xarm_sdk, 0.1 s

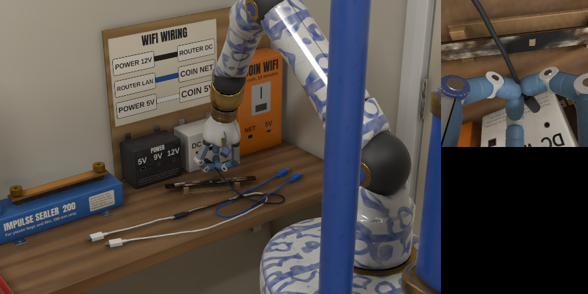R 588 62 35, 23 4 -97, 73 65 20, 1, tips 0 -1 132, 10 8 133, -9 6 130. Base. Camera -832 681 790, 83 -37 -41, -41 -91 -2
arm.set_servo_cartesian([587.9, 62.0, 35.4, 168.3, 7.2, 130.5])
arm.set_gripper_position(5)
arm.move_thumb(0.0, -1.3, 132.0)
arm.move_index(10.3, 8.3, 132.5)
arm.move_middle(-9.1, 5.6, 130.3)
base.move(0.0, 0.0, 0.0)

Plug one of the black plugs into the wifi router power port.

arm.set_servo_cartesian([590.2, 62.8, 34.2, 167.9, 7.4, 130.5])
arm.set_gripper_position(0)
arm.move_thumb(0.0, 5.7, 127.0)
arm.move_index(0.3, 0.3, 125.6)
arm.move_middle(-3.0, 1.6, 126.3)
base.move(0.1, 0.1, 0.0)
